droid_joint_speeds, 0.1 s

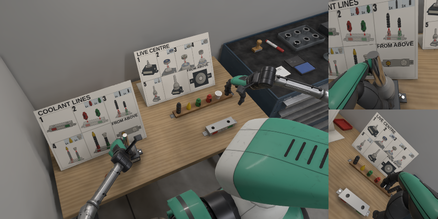R joints 110 77 -88 127 76 -75 47, 450 -242 1095, -1 0 -100, 100 10 -1, 58, tips 14 10 124, 24 83 125, 6 83 125, -10 40 66, -21 39 59. L joints 97 79 -111 122 40 -41 99, 500 250 929, 19 -42 -89, -92 -38 -1, 53, tips 16 -12 125, 24 -80 126, 6 -82 126, -10 -43 56, -22 -42 51. Torso joints 279. Base. Camera -101 337 1932, 57 -25 -78, -42 -91 -1

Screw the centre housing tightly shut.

[0.00, 0.00, 0.00, 0.00, 0.00, 0.00, 0.00, 0.40, 0.000, 0.000, 0.000, 0.000, 0.000, 0.000, 0.000, 0.000, 0.000, 0.000, 0.000, 0.000, 0.000, 0.000, 0.000, 0.04, 0.02, 0.03, 0.02, 0.09, -0.04, -0.07, 0.41, 0.000, 0.016, -0.001, 0.000, 0.000, 0.000, 0.000, 0.000, 0.000, 0.000, 0.000, 0.000, 0.000, 0.000, 0.000, 0.000, 0.000, 0.000, 0.00]
